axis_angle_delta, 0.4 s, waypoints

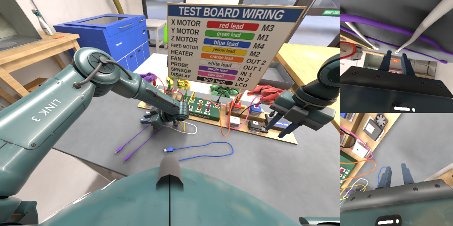R 332 -353 142, -4 3 -100, -77 -64 1, 28. L 482 124 22, 26 81 -53, -95 31 1, 28. Base. Head 0 47. Camera 109 0 466, 68 0 -73, 0 -100 0

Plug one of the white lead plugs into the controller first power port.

right position: 0.0 0.0 0.0; rotation: 0.75 0.66 -0.06 0.1
left position: 0.0 0.0 -1.0; rotation: -0.53 -0.44 -0.72 0.3; gripper: 0.0
base: 0.0 0.0 0.0
head: 0.1 0.0
